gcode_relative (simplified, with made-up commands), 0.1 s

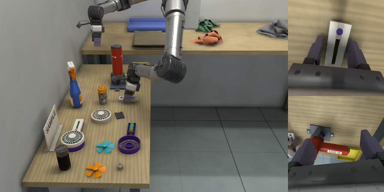R 504 51 243, 6 11 -99, 39 -92 -7, 94. L 278 316 27, 31 2 -95, 8 -100 0, 51. Base. Camera 33 1632 830, 10 -85 -51, -99 -11 -1

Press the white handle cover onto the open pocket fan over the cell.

G4 P0
